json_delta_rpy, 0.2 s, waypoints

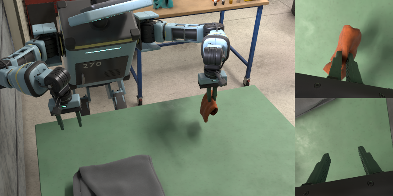R 573 -216 173, 2 11 -99, -15 -98 -11, 58. L 562 378 158, 2 7 -100, -19 -98 -7, 10. Base. Camera 1702 -267 1091, -77 24 -59, 30 95 0

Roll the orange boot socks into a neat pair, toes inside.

{"right": {"position": {"x": -0.1, "y": 0.2, "z": 0.6}}, "left": {"position": {"x": 4.7, "y": 27.9, "z": -0.1}, "rotation": {"roll": 4.4, "pitch": -0.9, "yaw": -0.5}, "grip": 0.06}, "base": {"forward": -0.1, "left": 0.0, "turn_left": 0.0}}
